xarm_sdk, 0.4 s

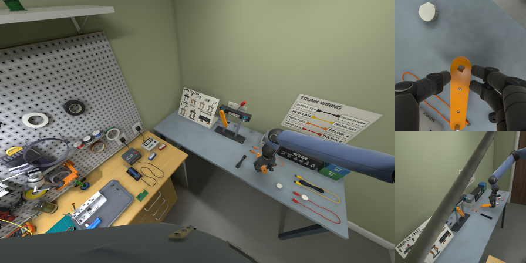R 732 -289 70, 14 -22 -97, -32 92 -25, 32, tips 0 -27 175, 15 27 177, -15 27 178. Base. Camera 134 19 959, 65 22 -73, 32 -95 -1
arm.set_servo_cartesian([731.7, -289.3, 69.7, -165.5, 3.5, -160.0])
arm.set_gripper_position(177)
arm.move_thumb(0.0, -27.4, 175.5)
arm.move_index(15.2, 27.0, 177.4)
arm.move_middle(-15.2, 26.7, 177.6)
base.move(0.0, 0.0, 0.0)

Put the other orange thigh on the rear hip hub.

arm.set_servo_cartesian([750.3, -283.1, 80.0, -157.0, 0.3, -143.9])
arm.set_gripper_position(96)
arm.move_thumb(0.0, 2.1, 162.6)
arm.move_index(15.2, 3.2, 169.4)
arm.move_middle(-15.2, 3.5, 169.2)
base.move(0.1, 0.0, 0.0)
